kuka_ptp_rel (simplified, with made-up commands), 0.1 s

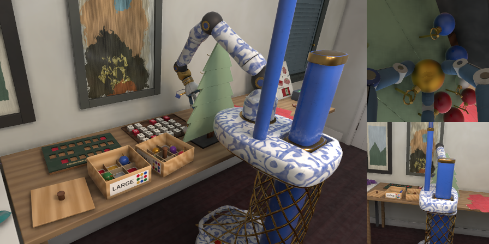R joints -18 48 -14 98 6 75 50, 382 30 179, -64 -13 -76, 54 -78 -32, 41, tips 0 -28 147, 25 14 146, -25 14 147. Torso joints 595. Base. Camera -538 944 707, 69 -59 -43, -63 -78 6

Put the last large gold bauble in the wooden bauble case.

PTP_REL {A1 -0.63, A2 0.40, A3 0.36, A4 -1.74, A5 0.18, A6 1.05, A7 0.54}
GRIP(26.7)
